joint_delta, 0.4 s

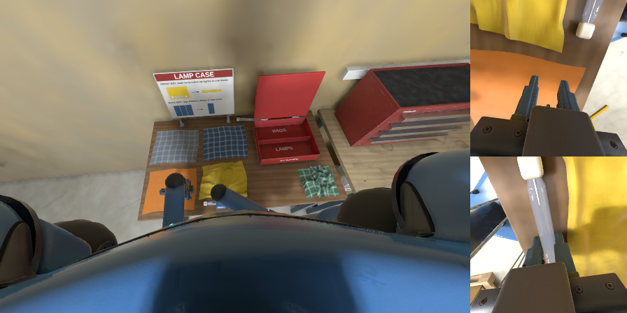R joints -54 -4 87 0 -83 -32, 269 45 16, 0 0 -100, 100 -7 0, 20. L joints 1 -18 110 -1 -91 -94, 322 221 69, 1 1 -100, -100 6 -1, 31. Torso joints 834. Base. Head -6 63. Camera 93 -6 920, 45 -5 -89, -10 -99 0

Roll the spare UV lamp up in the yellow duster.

R500500500500500504511 B500500500
